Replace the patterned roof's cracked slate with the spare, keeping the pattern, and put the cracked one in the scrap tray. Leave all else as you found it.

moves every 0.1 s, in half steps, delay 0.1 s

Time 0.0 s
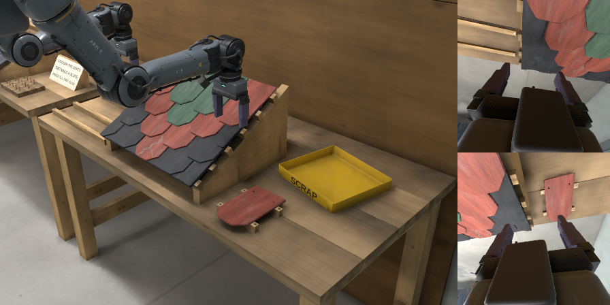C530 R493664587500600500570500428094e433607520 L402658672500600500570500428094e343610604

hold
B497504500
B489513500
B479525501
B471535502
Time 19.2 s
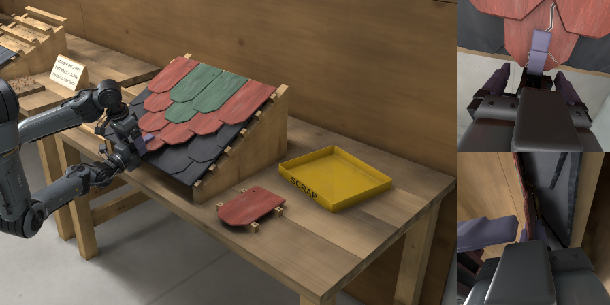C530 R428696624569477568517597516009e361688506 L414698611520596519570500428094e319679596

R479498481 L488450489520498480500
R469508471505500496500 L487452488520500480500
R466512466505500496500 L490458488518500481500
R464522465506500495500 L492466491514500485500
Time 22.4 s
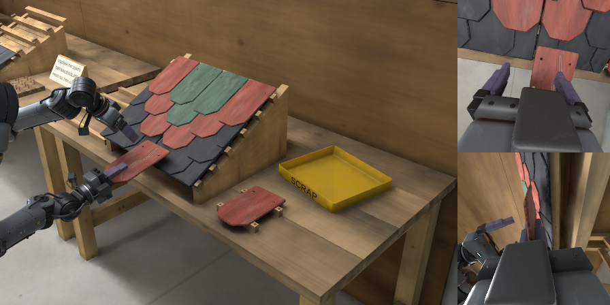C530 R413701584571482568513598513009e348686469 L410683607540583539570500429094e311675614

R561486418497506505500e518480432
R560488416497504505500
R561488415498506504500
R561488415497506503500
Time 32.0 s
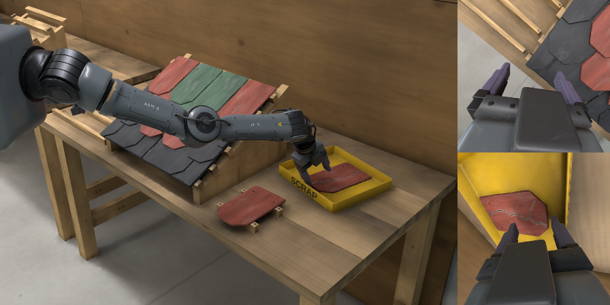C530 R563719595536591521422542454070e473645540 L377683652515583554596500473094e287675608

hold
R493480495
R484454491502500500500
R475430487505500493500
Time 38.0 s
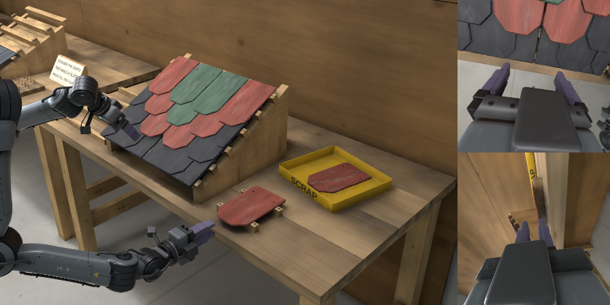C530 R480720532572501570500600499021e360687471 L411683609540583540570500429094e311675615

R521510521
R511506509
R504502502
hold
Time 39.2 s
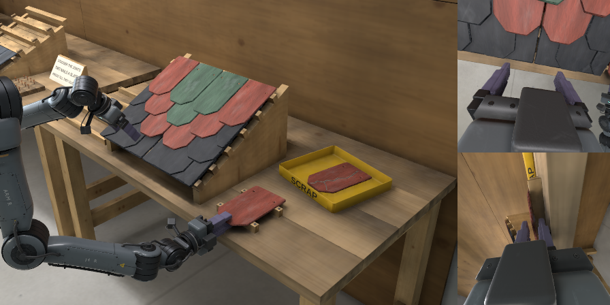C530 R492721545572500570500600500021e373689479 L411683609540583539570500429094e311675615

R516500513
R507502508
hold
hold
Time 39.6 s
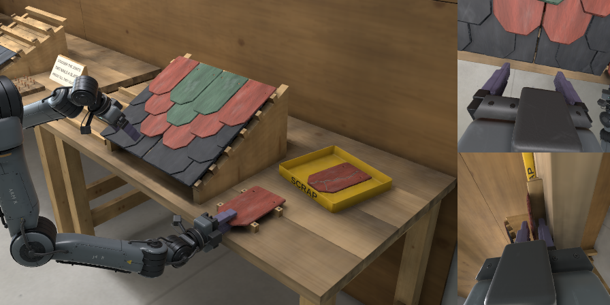C530 R494722547572500569500600500021e377689482 L411683609540583539570500429094e311675615

R500500500500500500478
hold
hold
hold
hold
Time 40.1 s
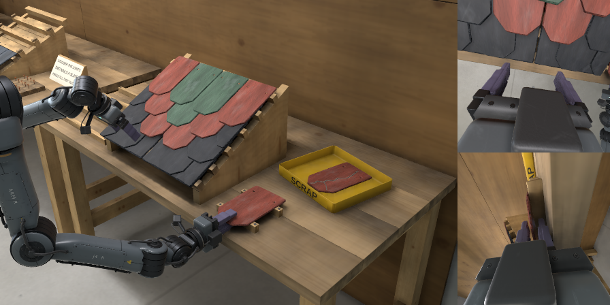C530 R494722547572500569500600500013e377689482 L411683609540583539570500429094e311675615

hold
R499500498
R493502492
R484502485
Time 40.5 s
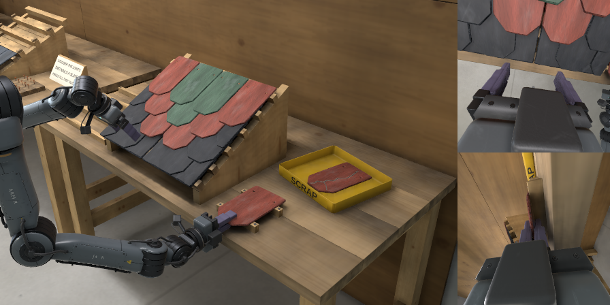C530 R494721547572500569500600500009e377689482 L411683609540583539570500429094e311675615

R473502475
R468502469
R471502472
R479502479500500500513
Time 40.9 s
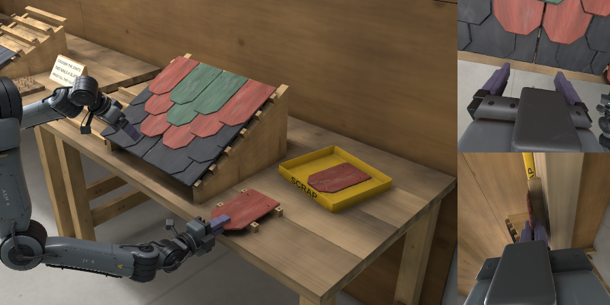C530 R489722542572500569500600500009e372689479 L411683609540583539570500429094e311675615

R488502489
hold
hold
hold
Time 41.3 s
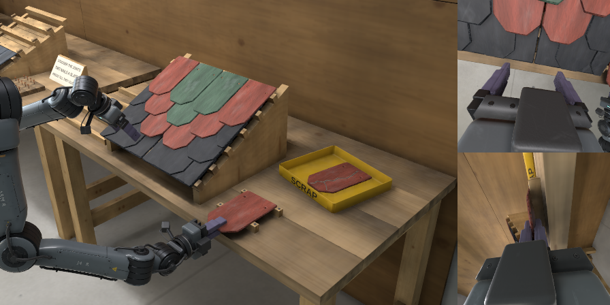C530 R487722540572500569500600500009e369689477 L411683609540583539570500429094e311675615

hold
R503498500
R508498506
R516498515
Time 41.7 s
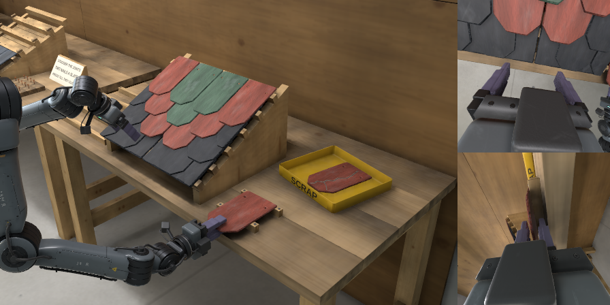C530 R487722540572500569500600500022e369689477 L411683609540583539570500429094e311675615

R524498524
R530498529
R528500523
R520500517
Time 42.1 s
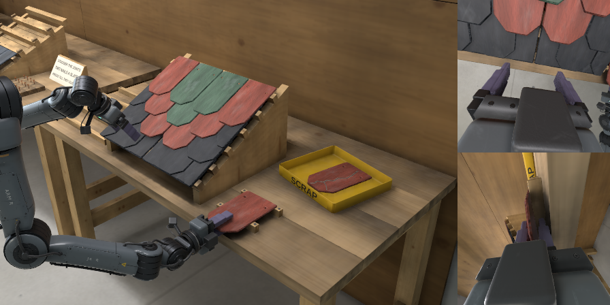C530 R493721545572500570500600500022e374689480 L411683609540583540570500429094e311675615

R509500511
hold
hold
R499500498498500501478
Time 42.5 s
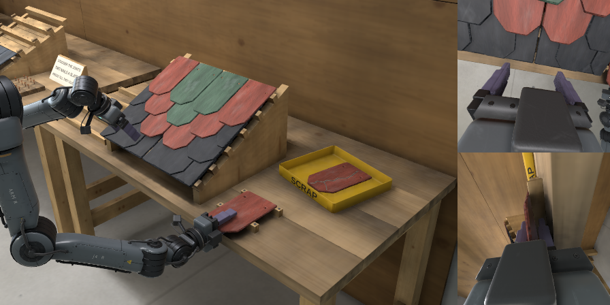C530 R494721547572500569500600500022e377689482 L411683609540583539570500429094e311675615

hold
hold
hold
hold
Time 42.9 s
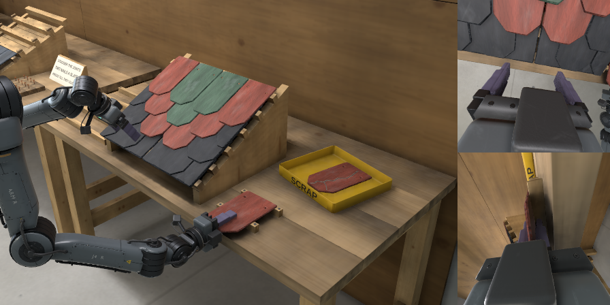C530 R494721547572501569500600499009e377689482 L411683609540583539570500429094e311675615

hold
hold
hold
Re507498483
Re511494461
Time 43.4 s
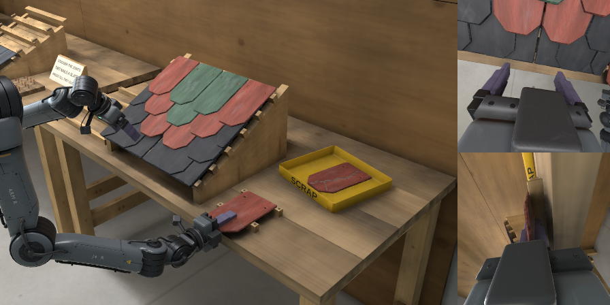C530 R494721547572500569500600500009e377689482 L411683609540583539570500429094e311675615

R503500500e520490443
R502500499e524486442
Re526484448
Re529482451
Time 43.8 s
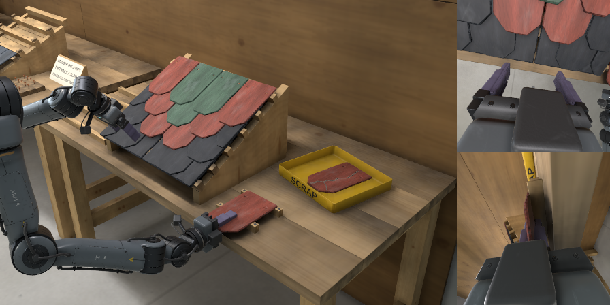C530 R495721547572500569500600500009e380687472 L411683609540583539570500429094e311675615

Re532482454
Re537480457
R498498501e537478460
R496482498e523480462
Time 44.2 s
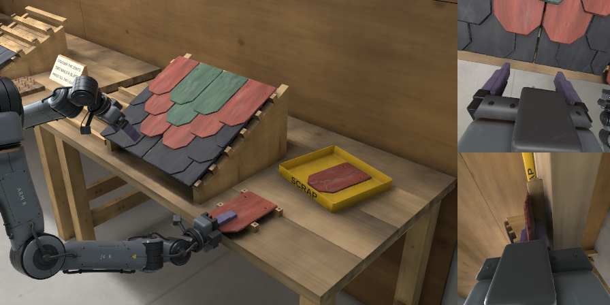C530 R495721547572500569500600500009e387683463 L411683609540583539570500429094e311675615

R490462495500498500500
R471444488505498493500
R446440486511500488500
R420456487517500483500
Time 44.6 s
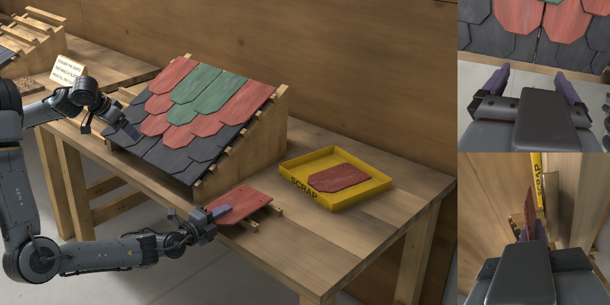C530 R490713545572498570502600501009e387680454 L411683609540583539570500429094e311675615

R406474492521500479500
R401484498521500479500
R401484511517500480500
R406490529512500487500
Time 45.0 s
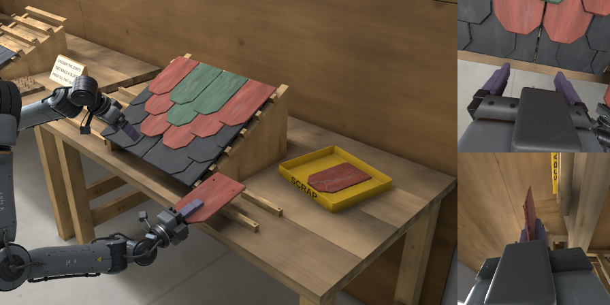C530 R469707544570478568515598515009e372681452 L410683609540583539570500429094e311675615

R413494546509500492500e456508519
R420496561506500495500e466508524
R424496568e470510529
R427498571
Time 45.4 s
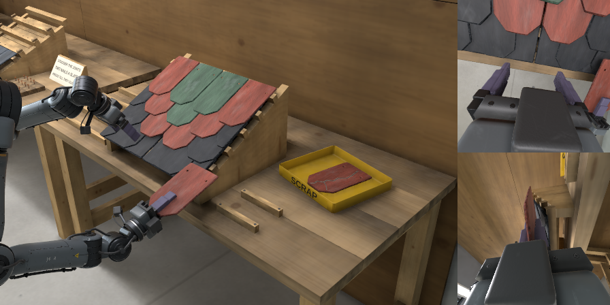C530 R450706554569471566521596520009e361682455 L411683609540583539570500429094e311675615

R427500571500500497500
R425500570
R425500570502498499500
R427498571
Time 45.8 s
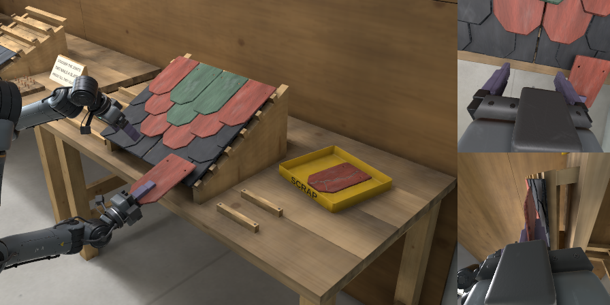C530 R433706569569471566522596520009e354684463 L411683609540583539570500429094e311675615

R427498571503500497500
R427502571
R431506573
R438510572502498499500
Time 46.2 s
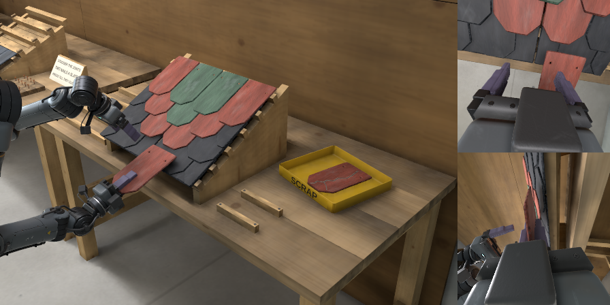C530 R417707585569469566522595521009e347686473 L411683609540583540570500429094e312675615

R445514568e496506559
R456512556503500497500e503504553
R470508542
R487506527
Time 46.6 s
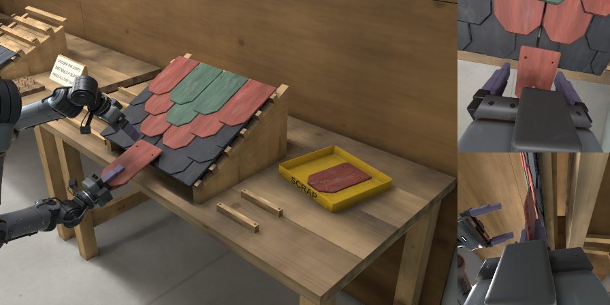C530 R406710597568468566523595522009e344686486 L411683609540583540570500429094e311675615

R502504511
hold
R504498502
hold
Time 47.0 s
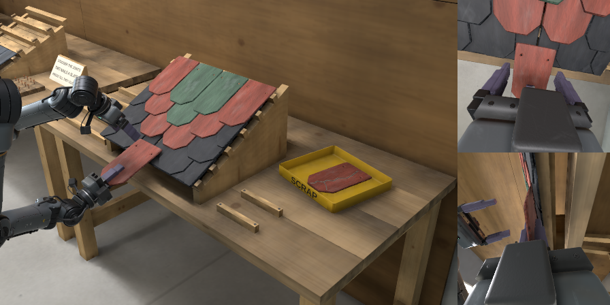C530 R405711601568468566523595522009e344687490 L411683609540583539570500429094e311675615

hold
hold
hold
R508506506502500499500
R516512513
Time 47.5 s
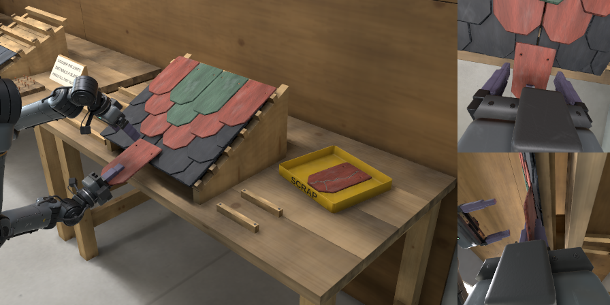C530 R405711601568468566523595522009e344687490 L411683609540583539570500429094e311675615

R519512516e521506524
R516510513e523506520
R515510511e515504514
R513506512e508502509
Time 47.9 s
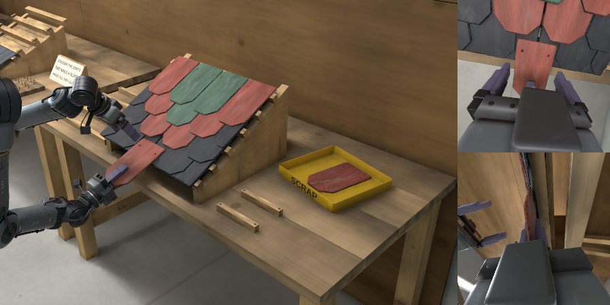C530 R408713604568465565525594524009e348687495 L411683609540583539570500429094e311675615

R516502515
R519500518
R520498517
R521498519
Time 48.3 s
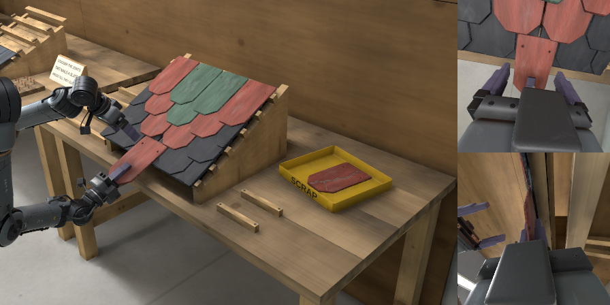C530 R410712606567463565526593526009e350688498 L410683609540583539570500429094e311675615

R519500516
hold
hold
hold
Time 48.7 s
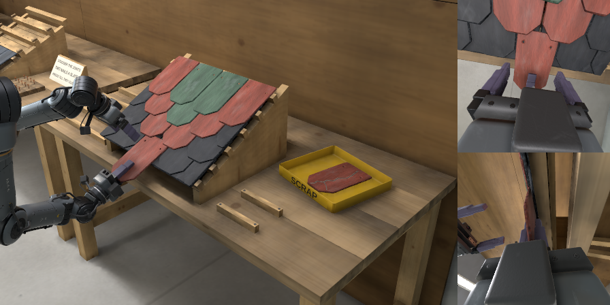C530 R412711608567463565526593526009e351688499 L410683609540583539570500429094e311675615

R513490512
R521472519491502508500
R527458525489502509500
R528454523492500507500
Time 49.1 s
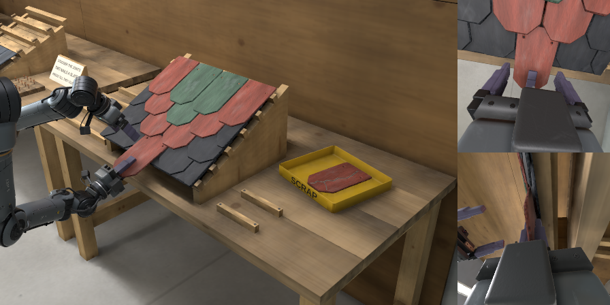C530 R414707610568468566523595522009e352688498 L410683609540583539570500429094e311675615

R527456522497500503500
R523462520500502500500
R512472514
R504482505
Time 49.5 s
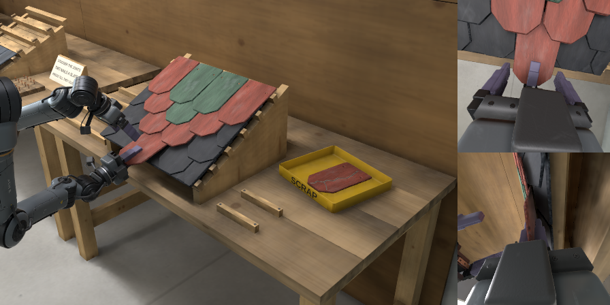C530 R419701614570476567518597517009e353688497 L411683609540583539570500429094e311675615

hold
hold
R503488503
R505482506
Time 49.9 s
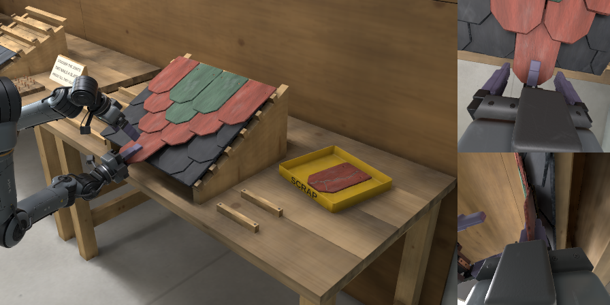C530 R419700614570475567518597517009e353688497 L410683609540583539570500429094e311675615

R510478512
R517478520
R525480526
R530482532
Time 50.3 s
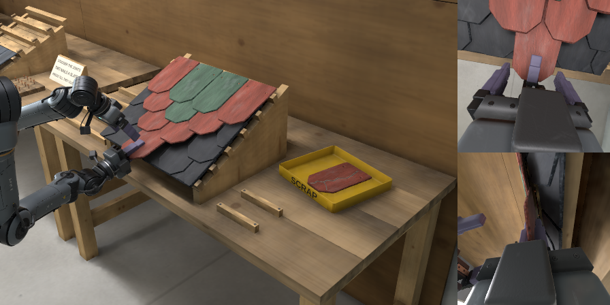C530 R421697617570475567518597517009e354688499 L410683609540583539570500429094e311675615

R533488532505500493500
R532492531
R528500526e528498526
R524504522e531500521
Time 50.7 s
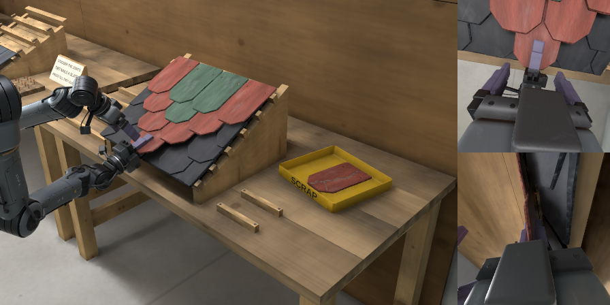C530 R428695624570473566520596519009e358688506 L410683609540583539570500429094e311675615

R519504516e527498513
R512502511e519498510
R507506505498500501500e508498503
R503506503e503500500
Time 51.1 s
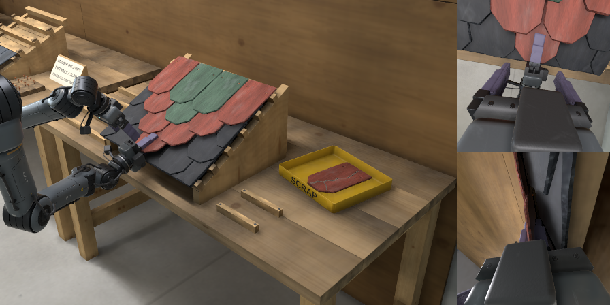C530 R430696626569471566521596520009e364688510 L410683609540583539570500429094e312675615

R500508500
R497510497
R495512494
R493512492
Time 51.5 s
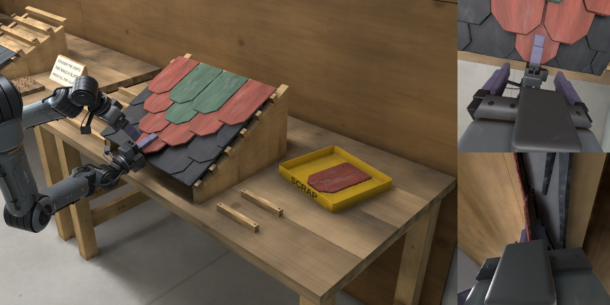C530 R430696626569470566521595521009e364688510 L411683609540583540570500429094e311675615

R489514491
R488514489
R488514489
R491510492
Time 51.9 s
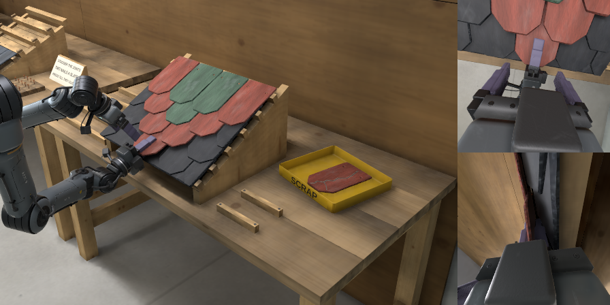C530 R429698625569470566521595521009e363688509 L411683609540583539570500429094e311675615

R491510492
hold
hold
R493508495494500505517
R497502497
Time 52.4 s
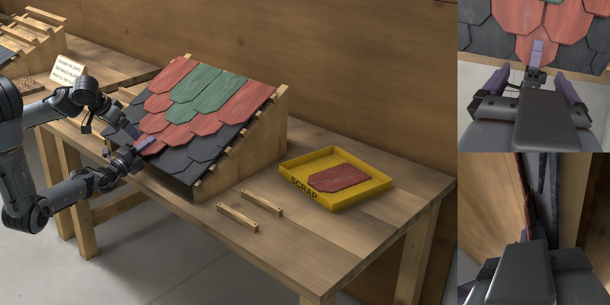C530 R429698625569470566522595521009e363688509 L411683609540583540570500429094e312675615

R499500498494500505500
R497498497
R493496495
R489508491494500505500
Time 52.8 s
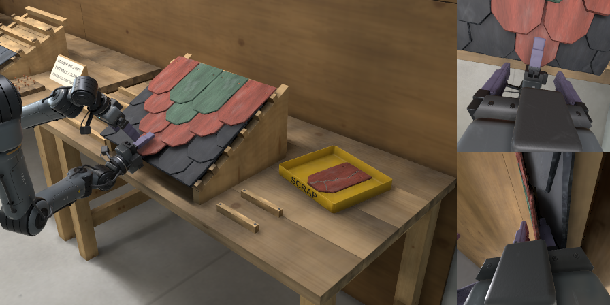C530 R429696624569472567520596520025e363688508 L411683609540583539570500429094e311675615

R476516478489500509500
R464526465486500515500
R463528463482500519500
R467526468477500522500
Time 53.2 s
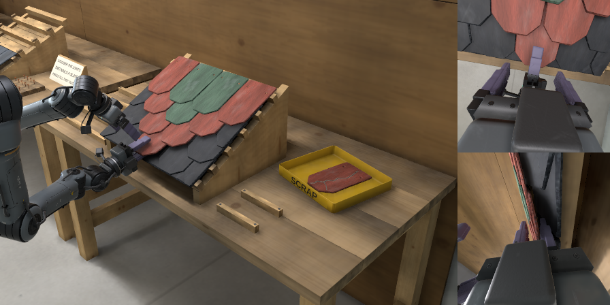C530 R425698621570479568515598515026e359689502 L411683609540583540570500429094e312675615

R472524474476500524500
R476522478476500524500e479498473
R480520483477500525500
R487518488478500524500
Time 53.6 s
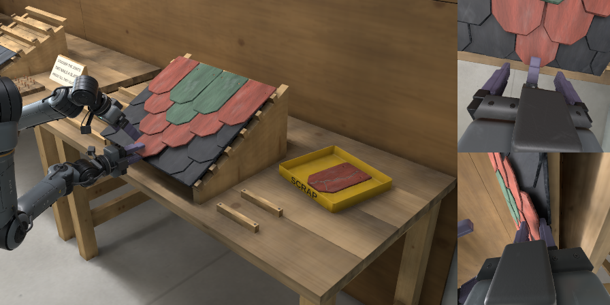C530 R420703616572505569496600496025e353689495 L411683609540583539570500429094e311675615

R492518491483500514500
R495520494
R495524494
R493528492
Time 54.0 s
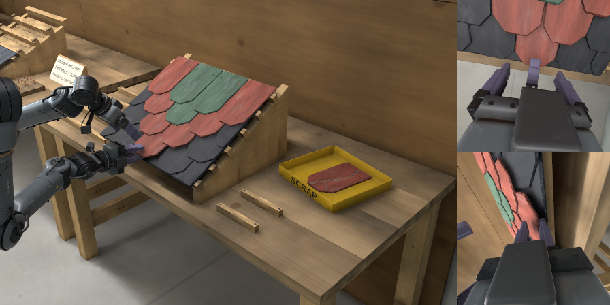C530 R419703615571515569489599489024e351688494 L411683609540583540570500429094e311675615

R491534489
R485538486
R471542472495500504500
R454548455497500503537
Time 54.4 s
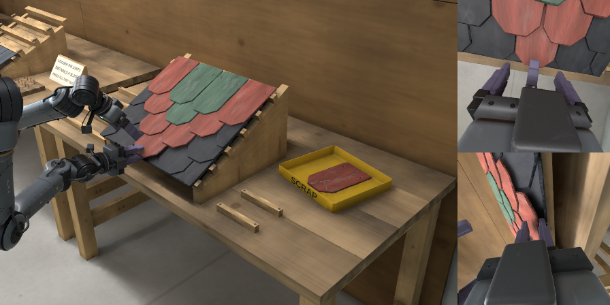C530 R419704615571513569491599491022e351688494 L411683609540583540570500429094e311675615

R435548437497500500500
R436518439506500495540
R448506449508500493540
R452502454506500495540
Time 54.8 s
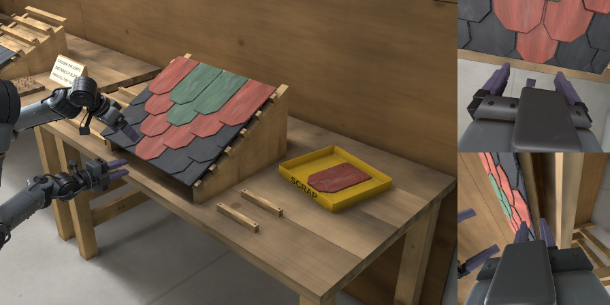C530 R406711603572509569494600494028e345687484 L410683608540583539570500429094e311676615

R455506457503500497540e483488459
R463508466502500499540e491490471
R483502483500500500529
R497500497500500500500
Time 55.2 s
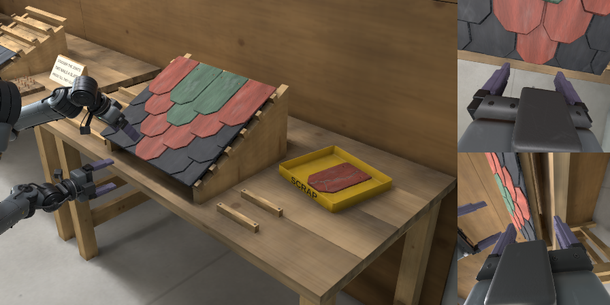C530 R397712594572506570496600496086e341684475 L410683609540583539570500429094e311675615

R501500502
hold
hold
hold
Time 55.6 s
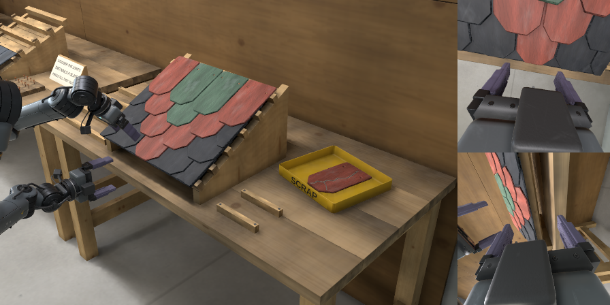C530 R397712594572506570496600496093e341684474 L411683609540583539570500429094e311675615

hold
hold
hold
hold
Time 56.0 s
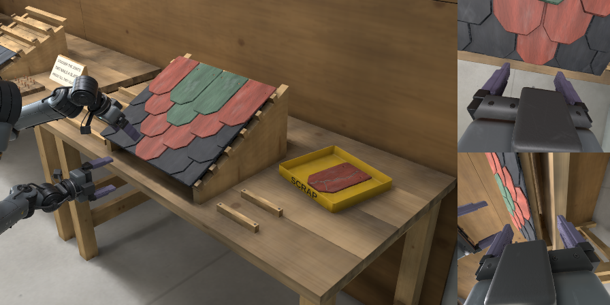C530 R397712594572506570496600496093e341684474 L411683609540583539570500429094e311675615

hold
hold
hold
